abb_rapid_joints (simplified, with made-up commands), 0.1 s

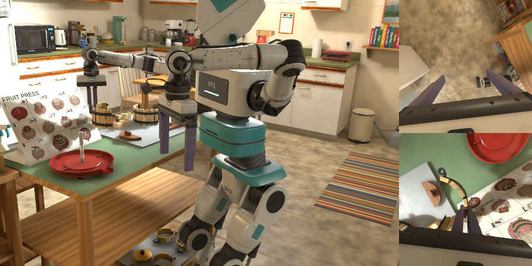R joints 101 73 -90 77 -89 101 -75, 454 -527 159, -1 1 -100, 98 -18 -1, 10. L joints -39 136 38 82 126 -86 21, 494 355 244, 0 0 -100, 0 -100 0, 128. Torso joints 317. Base. Camera 970 1216 630, -51 -80 -30, -85 53 4
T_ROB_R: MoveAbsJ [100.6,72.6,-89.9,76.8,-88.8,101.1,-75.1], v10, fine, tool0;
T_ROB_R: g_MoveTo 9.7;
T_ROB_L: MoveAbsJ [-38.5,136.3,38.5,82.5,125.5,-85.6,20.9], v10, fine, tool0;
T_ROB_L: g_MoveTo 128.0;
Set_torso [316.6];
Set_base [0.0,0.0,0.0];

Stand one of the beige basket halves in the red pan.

T_ROB_R: MoveAbsJ [100.0,65.4,-90.6,70.3,-88.8,99.4,-65.5], v300, fine, tool0;
T_ROB_R: g_MoveTo 0.3;
T_ROB_L: MoveAbsJ [-38.4,136.2,38.5,82.5,125.6,-85.7,20.8], v10, fine, tool0;
